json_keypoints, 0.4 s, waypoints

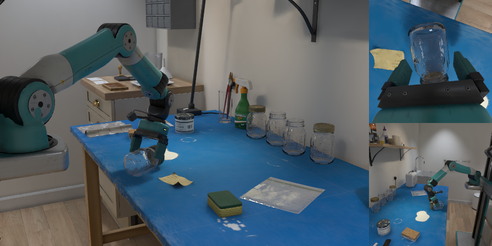R 618 179 64, -41 -23 -88, -49 87 0, 94. Camera 156 -1118 512, 41 88 -25, 91 -42 -1
{"arm": {"points": [666.8, 206.5, 169.9, 645.7, 129.5, 63.8, 590.2, 229.1, 63.7]}}

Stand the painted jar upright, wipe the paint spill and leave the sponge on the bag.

{"arm": {"points": [665.3, 205.5, 153.0, 644.4, 128.6, 46.7, 589.1, 228.2, 46.6]}}
